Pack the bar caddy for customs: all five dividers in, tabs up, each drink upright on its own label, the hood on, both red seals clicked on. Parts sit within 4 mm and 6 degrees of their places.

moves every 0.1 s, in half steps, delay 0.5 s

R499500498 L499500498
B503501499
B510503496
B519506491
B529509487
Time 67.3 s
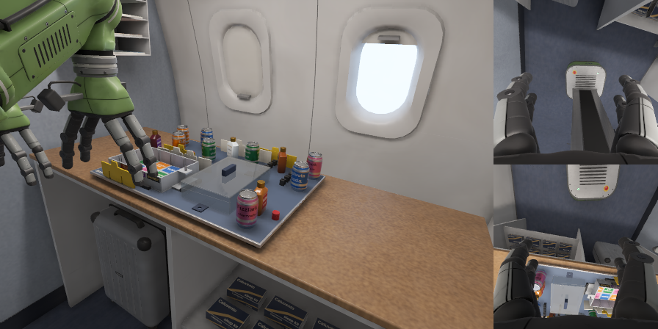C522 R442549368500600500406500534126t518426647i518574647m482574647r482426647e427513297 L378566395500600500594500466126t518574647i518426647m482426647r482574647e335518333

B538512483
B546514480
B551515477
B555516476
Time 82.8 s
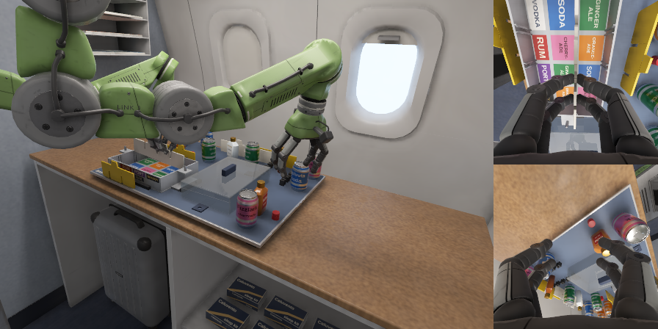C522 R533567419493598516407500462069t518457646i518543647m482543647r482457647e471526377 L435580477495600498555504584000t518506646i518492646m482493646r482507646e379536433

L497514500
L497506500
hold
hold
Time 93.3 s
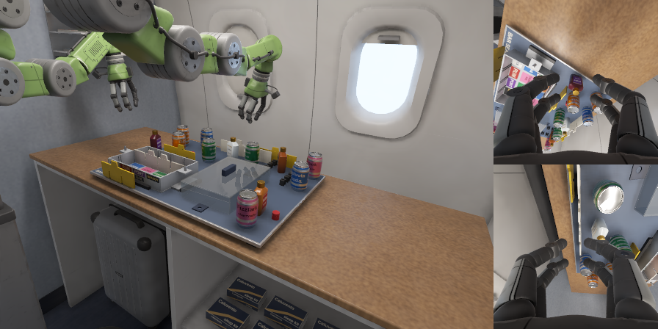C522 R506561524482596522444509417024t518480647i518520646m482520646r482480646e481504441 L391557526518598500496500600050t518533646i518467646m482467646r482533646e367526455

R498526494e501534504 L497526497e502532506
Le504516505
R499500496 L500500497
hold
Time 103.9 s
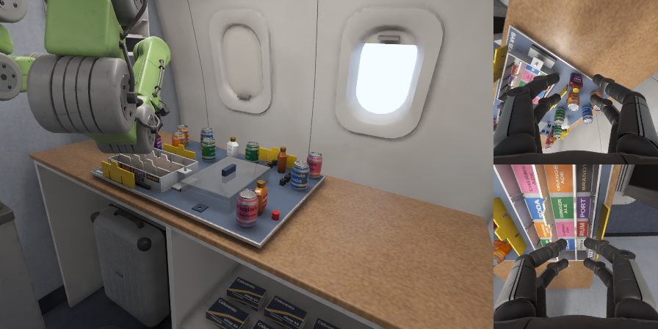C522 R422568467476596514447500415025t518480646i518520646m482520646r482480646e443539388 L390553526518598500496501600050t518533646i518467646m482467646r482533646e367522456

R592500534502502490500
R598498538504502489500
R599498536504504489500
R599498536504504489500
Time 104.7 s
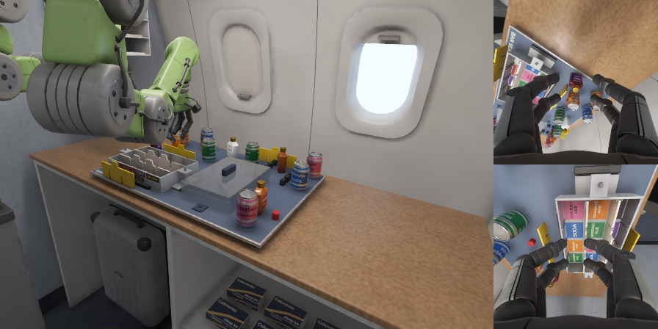C522 R447568478485597516446506416025t518480646i518520646m482520646r482480646e447535395 L391553526518598500496500600050t518533646i518467646m482467646r482533646e367522456

R599498536504502489500
R599498539505502488500
R598498538505502488500
R598498538505502488500
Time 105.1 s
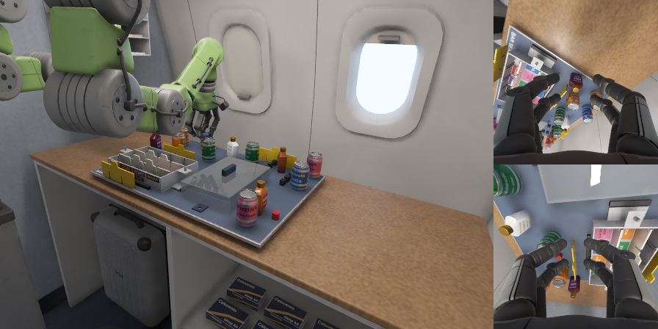C522 R469567486493598518445512417025t518480646i518520646m482520646r482480646e453533404 L391553526518598500496500600050t518533646i518467646m482467646r482533646e367522455

R598498538505502488500
R598498538504502489500
R596500539504502489500
R595504537505502488500
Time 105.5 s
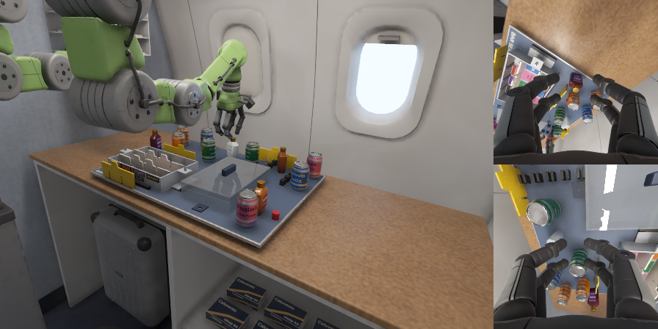C522 R491568495500598520445517418025t518480646i518520646m482520646r482480646e461529413 L391553526518598500496500600050t518533646i518467647m482467646r482533646e367522455

R587516534505502488500
R567532527505502490500
R547540518504500492500
R523538509
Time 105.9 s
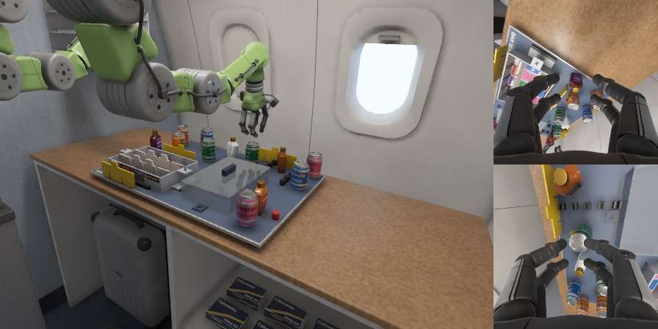C522 R513568504508597522446523419025t518480646i518520646m482520646r482480646e471524422 L391553526518598500496500600050t518533646i518467646m482467646r482533646e367522455

R505530503
R498518501
R499508498
hold
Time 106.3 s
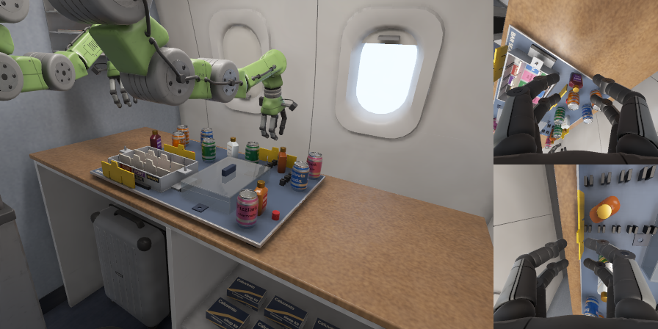C522 R530573510515596523447528420025t518480646i518520646m482520646r482480646e480518429 L391553526518598500496500600050t518533646i518467647m482467646r482533646e367522455

hold
hold
R496510495t500504500i500497500m500496500r500503500
R493524495i500496500r500504500
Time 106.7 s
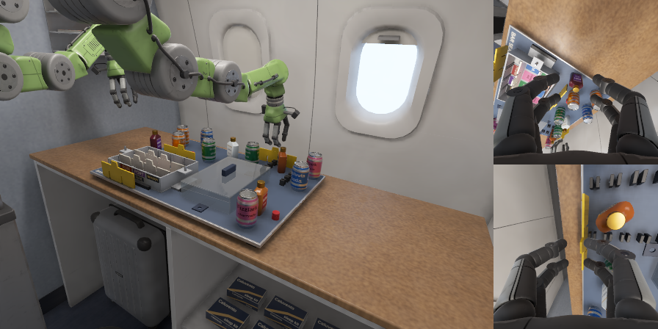C522 R532579512516596524447529420025t518480646i518520646m482520646r482480646e482519431 L391553525518598500496500600050t518533646i518467647m482467646r482533646e367521455

R493532495t500504500m500496500
R497530497t500504500i500496500m500496500r500504500
R497528497t500504500i500496500m500496500r500504500
R499526496t500504500i500496500m500496500
R499520496t500504500i500496500m500496500r500504500
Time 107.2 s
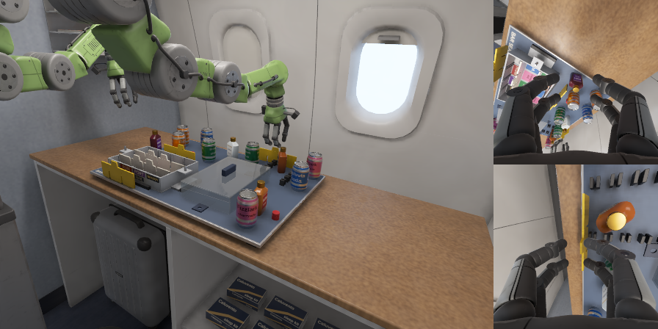C522 R532580512516596524447529420024t518480646i518520646m482520646r482480646e481519430 L391553525518598500496500600050t518533646i518467647m482467646r482533646e367521455

R500512497t500504500i500496500m500496500r500504500
R499504498t500504500i500496500m500496500r500504500
Rt500504500i500496500m500496500r500504500
Rt500504500i500496500m500496500r500504500
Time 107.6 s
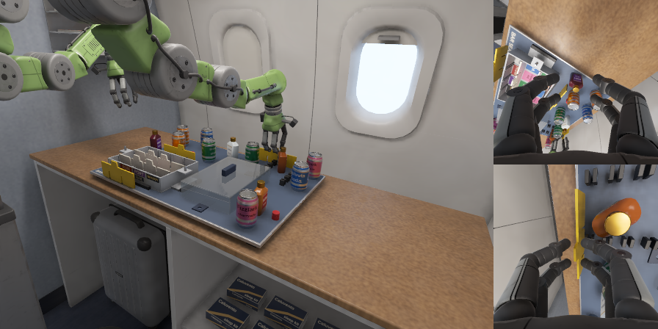C522 R532587511516596524447529420013t518486646i518515646m482515646r482485646e481522430 L391553526518598500496500600050t518533646i518467646m482467646r482533646e367521455

R499494496t500499500i500501500m500501500r500504500
R499476496t500508496i500487494m500488494r500512494
R500452497t500524485i500465477m500465477r500533478e503482503
R497426497t500536472i500451456m500451455r500546458e501472502 Le500502503
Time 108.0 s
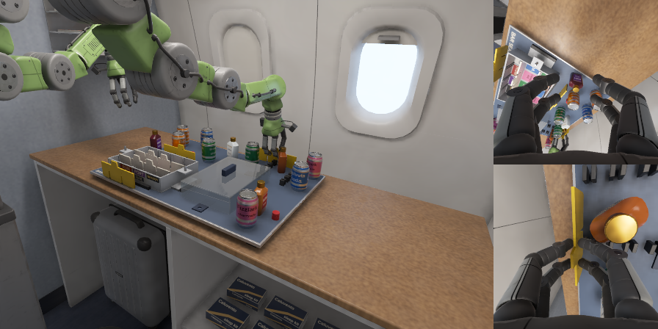C522 R532590511516596524447529420004t518491646i518511646m482510646r482489646e481522430 L391553525518598500496500600050t518533646i518467646m482467646r482533646e367521455

R492410494500496500500t500538469i500450451m500449450r500548453
R467414483498484501500
R442426468495472504500m500451452r500547455
R420454458493462504500t500536471
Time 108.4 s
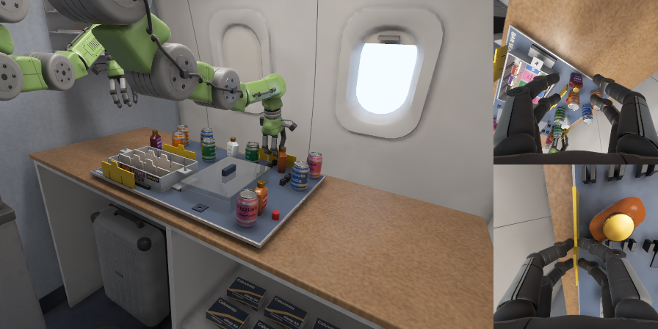C522 R532588511516596524447529420001t518492646i518509646m482509647r482493646e481522430 L391553526518598500496500600050t518533646i518467646m482467646r482533646e367521455

R407480453491454502500
R402496449490452503500
R400500451490452503500
R400500451491450502500
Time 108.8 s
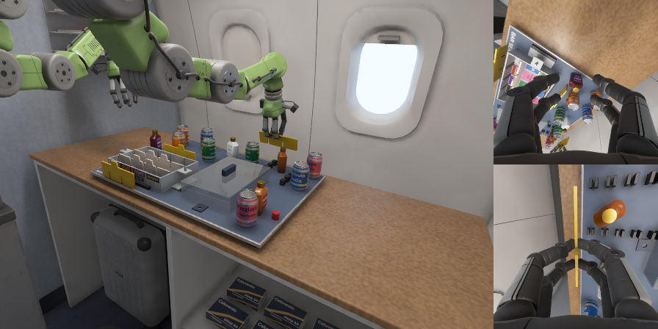C522 R529571510515596525451529418000t518495645i518507645m482507645r482494644e479519428 L391553526518598500496500600050t518533646i518467646m482467646r482533646e367522455

R400502451491450502500
R400502451490450501500
R400500451490450501500
R400500451489450499500
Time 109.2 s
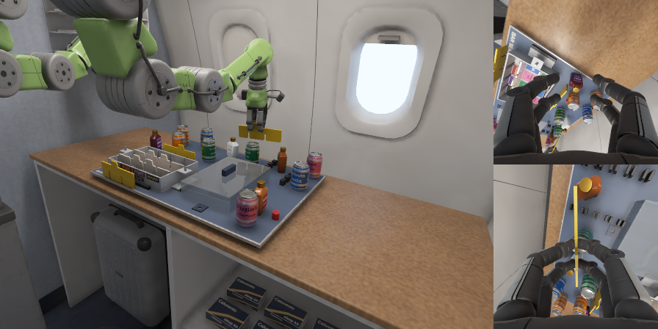C522 R510565500506597523479524405000t518495645i518507645m482507645r482494644e471523420 L391553525518598500496501600050t518533646i518467646m482467646r482533646e367522455

R399502449490450498500
R399502449490452498500
R400500451492452496500
R400500451492450496500e467510468
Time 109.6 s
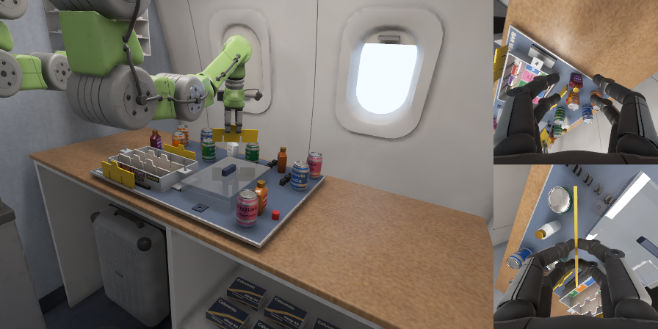C522 R488565490498598518514518403000t518495645i518507645m482507645r482494644e461526411 L391553525518598500496501600050t518533646i518467647m482467646r482533646e367522455

R400502451492450496500e471516472
R409506454492456496500e475512474
R421512460495462497500e479508476
R444528471496472498500e486518480 Le501500502
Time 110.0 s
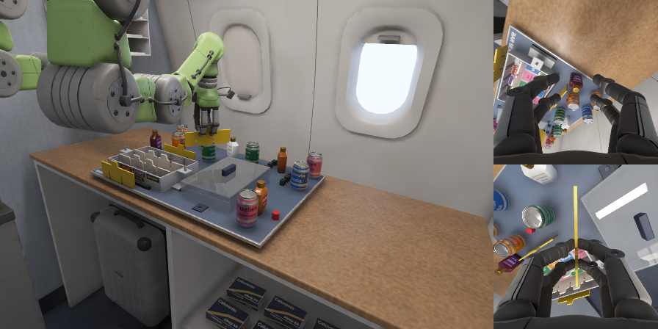C522 R466565480495599511548512413000t518495645i518507645m482507645r482494644e452526401 L390553526518598500496501600050t518533646i518467646m482467646r482533646e367522456

R470538483497484500500
R488532492
R497522497
R500512497
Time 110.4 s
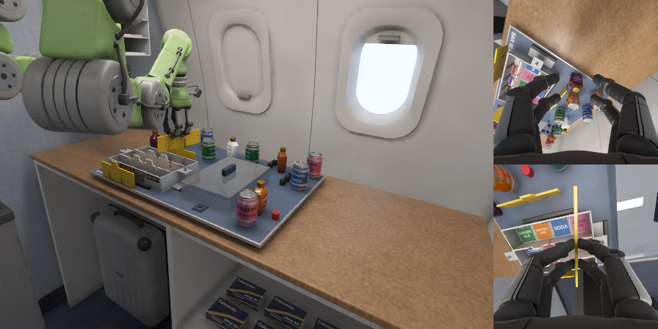C522 R446565470496600504576506435000t518495645i518507645m482507645r482494644e445528394 L391553525518598500496500600050t518533646i518467646m482467646r482533646e367522456

R500504497
hold
hold
hold
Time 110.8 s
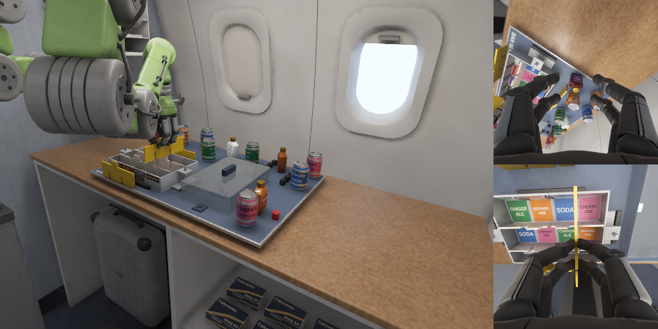C522 R438572466497600502584503446000t518495645i518507645m482507645r482494644e443532391 L390553525518598500496501600050t518533646i518467646m482467646r482533646e367522456

R503500497499498496500t500534474i500452455m500452456r500545459
R503502497498496491500t500530479i500456464m500457464r500540468
R500510497t500525485i500462473m500462473r500534476
R500518497500500497500t500521488i500466478m500467478r500530481
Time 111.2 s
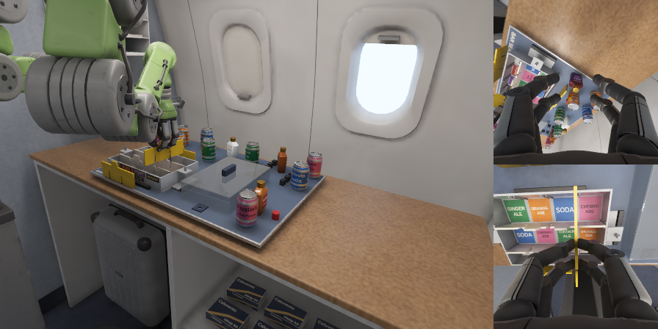C522 R438574466497600502584504446000t518495645i518507645m482507645r482494644e443533391 L390553525518598500496500600050t518533646i518467646m482467646r482533646e367522456

R500526497t500519490i500469481m500470481r500527484
R500532497t500518490i500471482m500472483r500525485
R500536497500500500500t500517491i500473484m500473485r500523487
R500540497t500516491i500474485m500475485r500522487
R500538497t500516492i500475486m500475486r500522488e500510497
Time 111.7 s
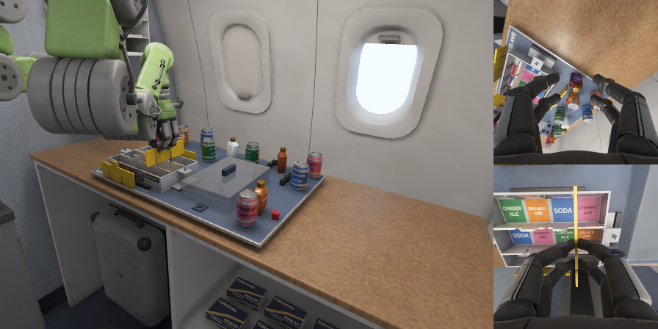C522 R438575466501600501585500447000t518495645i518507645m482507645r482494645e443533391 L390553526518598500496500600050t518533646i518467646m482467646r482533646e367522456

R499532498t500515492i500476486m500476486r500521488e500508497
R500522497r500521489
R500512497
Ri500477487m500477487r500520489
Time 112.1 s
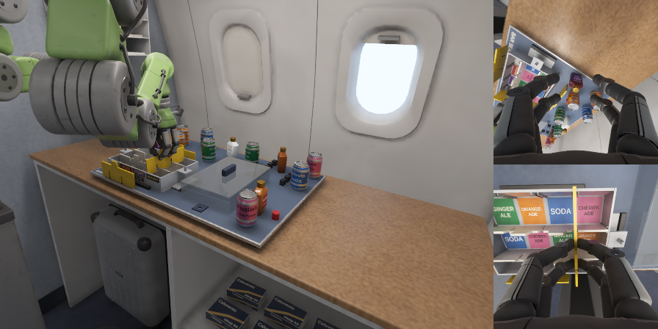C522 R438582466501600500585499447000t518494645i518507645m482507645r482494645e443537391 L390553526518598500496500600050t518533646i518467646m482467646r482533646e367522456

hold
hold
R500502497t500508496i500488494m500488494r500511495
R500504497t500500501i500499500m500499500r500501500
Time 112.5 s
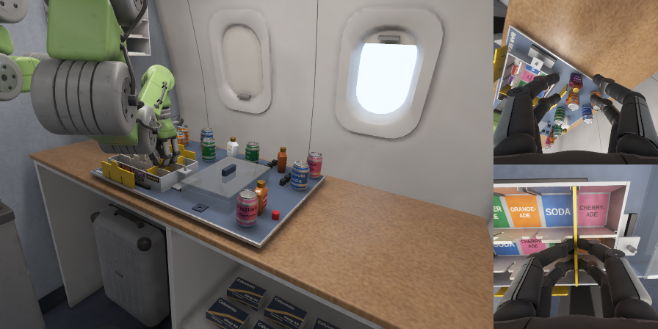C522 R438589466501600500585499447000t518493646i518507646m482507646r482493645e443540390 L390553525518598500496501600050t518533646i518467646m482467646r482533646e367522456

Rt500499500i500501500m500501500r500499500
Rt500498500i500501500m500501500r500499500
Rt500498500i500501500m500502500r500498500
Rt500497500i500502500m500502500r500498500
Rt500491500i500509500m500509500r500490500
R500496497t500490500i500510500m500510500r500490500
R500484497
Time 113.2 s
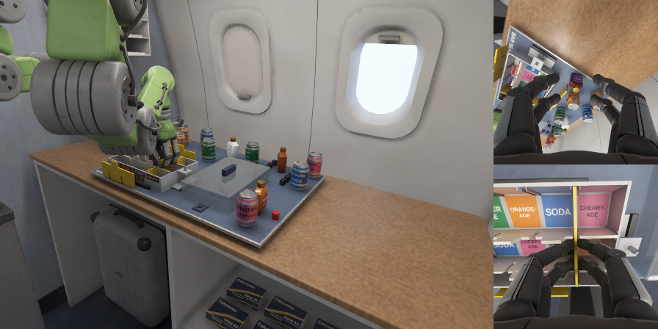C522 R438589466501600501585499447002t518492646i518509646m482509646r482492646e443540390 L390553525518598500496500600050t518533646i518467647m482467646r482533646e367522456

R502468499r500496501
R501452502500504500500r500498501
R502444506500510500500
R507462520500528500500t500499500
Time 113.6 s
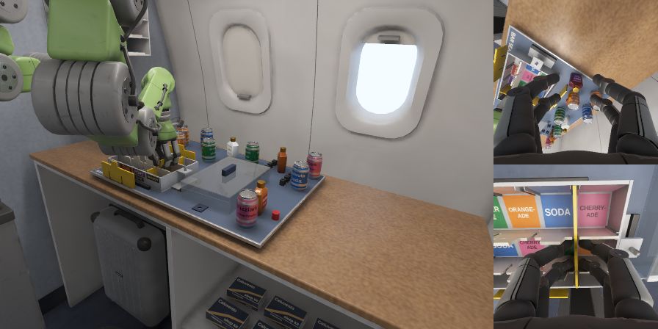C522 R438590466501600501585499447013t518485646i518514646m482514646r482486646e443540390 L391553526518598500496500600050t518533646i518467647m482467646r482533646e367522456

R513484536498546501500
R516496544498556501500
R515500545500558500500
R513500544502556499500
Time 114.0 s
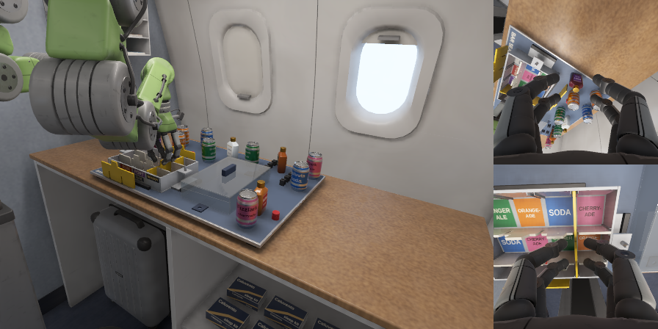C522 R438582466501600501584499445024t518480646i518520646m482520646r482480647e443537390 L390553525518598500496500600050t518533646i518467646m482467646r482533646e367522456

R515498542503556500500
R517498541501558502500
R516498544501558502500
R516498544503556500500
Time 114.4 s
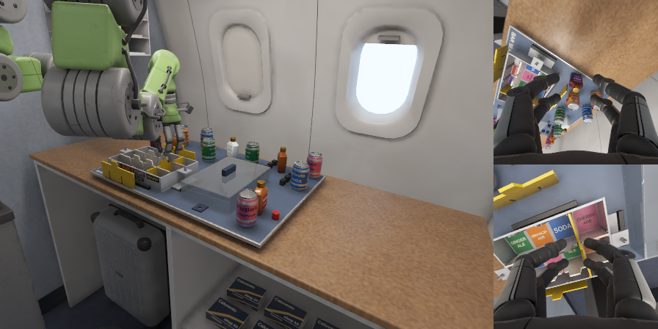C522 R441579475501600499560499420025t518479646i518520646m482520646r482480647e443535399 L390553526518598500496500600050t518533646i518467647m482467646r482533646e367522456

R516498544502556499500
R515498542502556499500
R514496541503556500500
R513496536503550500500
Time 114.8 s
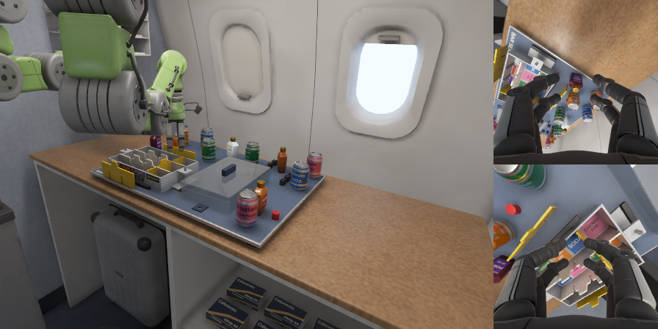C522 R444579485500600499521499402025t518479646i518520646m482520646r482480647e444535409 L390553525518598500496500600050t518533646i518467646m482467646r482533646e367522456

R512498532503542500500
R509498523501534502500
R506498516501524502500
R504498507502514499500
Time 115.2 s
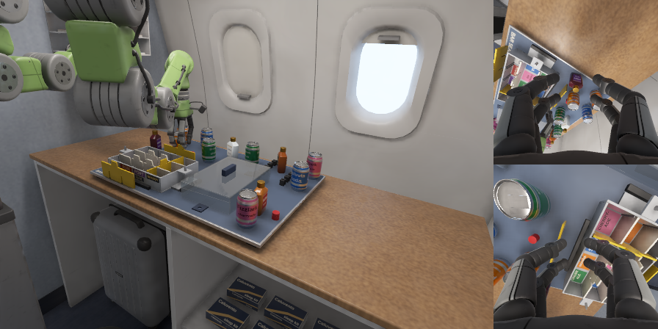C522 R447579495501600499478499402025t518479646i518520646m482520646r482480647e445534419 L390553526518598500496500600050t518533646i518467646m482467646r482533646e367522456

R501498502502506499500
hold
hold
R502498496
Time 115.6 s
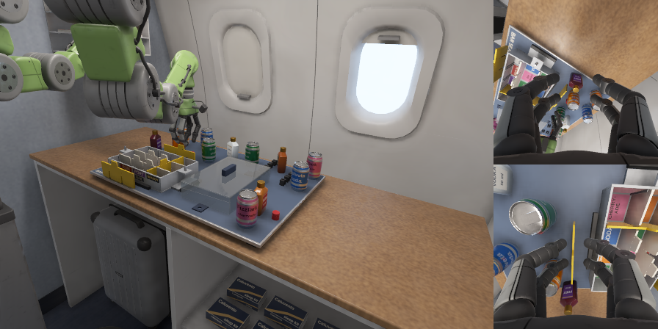C522 R449579502500600500451500413025t518479646i518520646m482520646r482480647e447533426 L390553526518598500496500600050t518533646i518467647m482467646r482533646e367522455

hold
hold
hold
R502512496t500504500i500496500m500496500r500505500
R505524493
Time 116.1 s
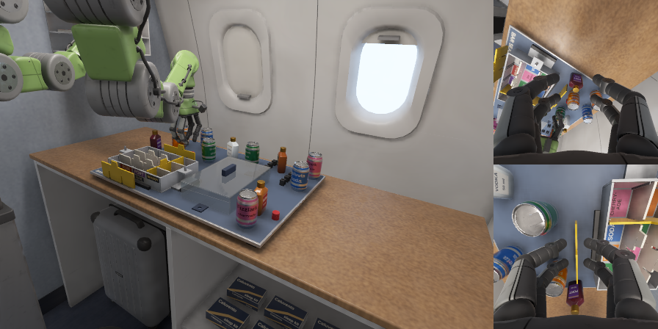C522 R450579503500600500447500415025t518479646i518520646m482520646r482480647e447533427 L390553526518598500496500600050t518533646i518467646m482467646r482533646e367522455

R505530493500502500500t500504500i500496500r500505500
R503532495t500504500i500496500m500496500r500505500
R502530496t500504500i500496500m500496500r500505500
R500526497t500504500i500496500r500505500
R500518497t500504500i500496500m500496500r500505499
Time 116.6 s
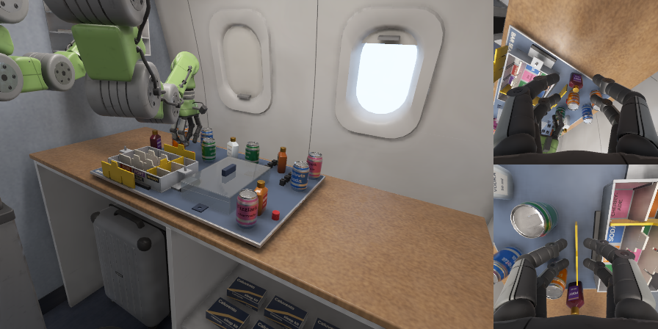C522 R450581502500600500447500415022t518481646i518519646m482519646r482482647e447533427 L390553526518598500496500600050t518533646i518467646m482467646r482533646e367522455

R500510497t500504500i500496500m500496500r500505499
R500506497t500504500i500496500m500496500r500505500
Rt500504500i500496500m500496500
Rt500504500i500495500m500496500r500499500
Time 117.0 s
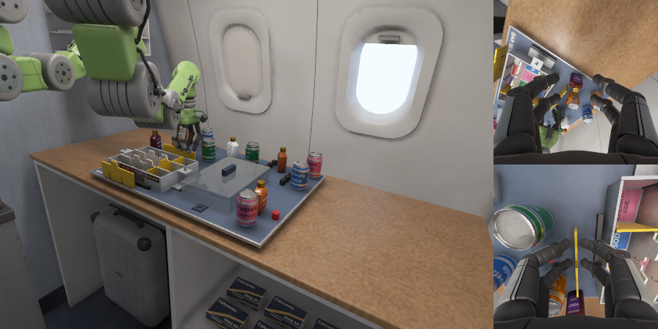C522 R451588502500600500446500416012t518486646i518514646m482514646r482488647e447536426 L390553526518598500496500600050t518533646i518467647m482467646r482533646e367522455

R499494496t501500500i500499500m500499500r500502499
R500476494t500516491i500477487m500477487r500525486
R499454496500502500500t500530479i500458467m500458468r500544466
R495432491500510500500t500539468i500450449m500450450r500551448
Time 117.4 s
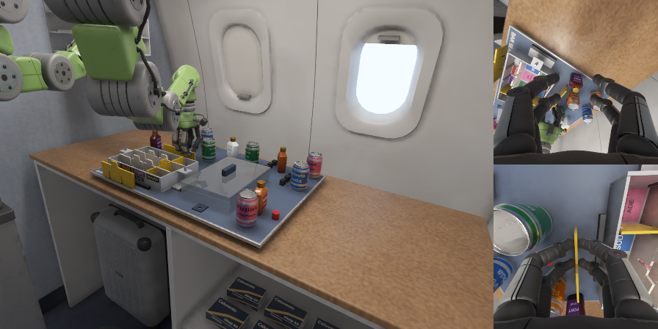C522 R450590502500600500446500416003t518491646i518510646m482510646r482492647e447537425 L390553526518598500496500600050t518533646i518467647m482467646r482533646e367522455

R489420483500518500500t500537469i500450451m500450451r500550449
R478426471498534501500t500536471r500549451
R469440461498548501500
R465464456500554500500e487484469 Le500502503
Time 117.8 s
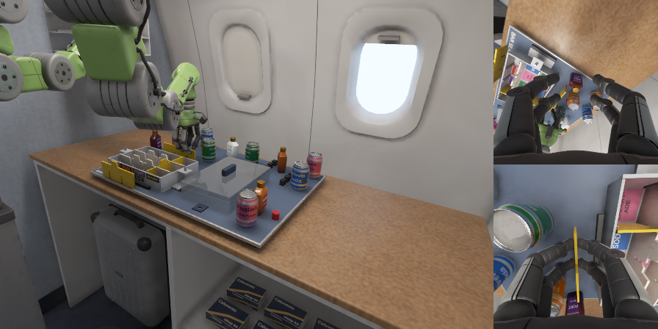C522 R450587502500600500446500416000t519493646i518508646m482508646r482494646e447537425 L390553526518598500496501600050t518533646i518467646m482467646r482533646e367522455

R464486455498556501500
R464496455498556501500
R464500455498556501500
R465498456498556501500
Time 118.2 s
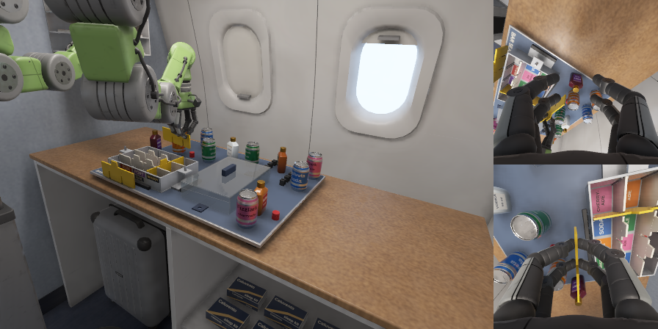C522 R447572498500600500431500428000t519495644i518507645m482508645r482495645e446532424 L390553526518598500496501600050t518533646i518467647m482467646r482533646e367522455

R465500456498556501500
R464500455500556500500
R464500455500554500500
R464498455498554501500
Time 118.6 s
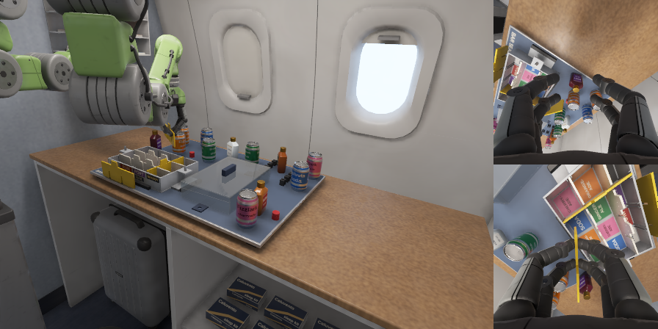C522 R439568488500600501407500462000t519495644i518507645m482508645r482495645e443532417 L390553525518598500496501600050t518533646i518467646m482467646r482533646e367522456

R465498456498554501500
R468500459498552501500
R470502465498546501500
R480510473498534501500
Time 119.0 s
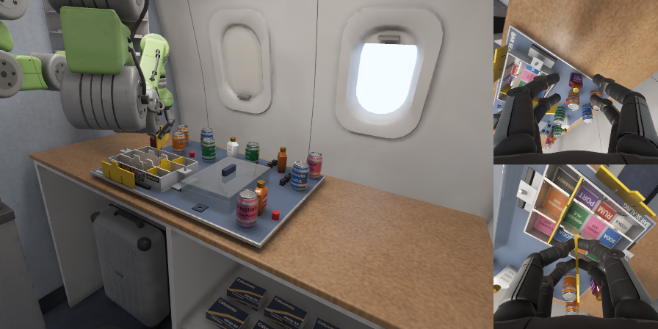C522 R431569479500600501400500504000t519495644i518507645m482508645r482495645e440534409 L390553526518598500496501600050t518533646i518467646m482467646r482533646e367522456

R487520482500522500500
R494522490500510500500
R498518494
R500510497
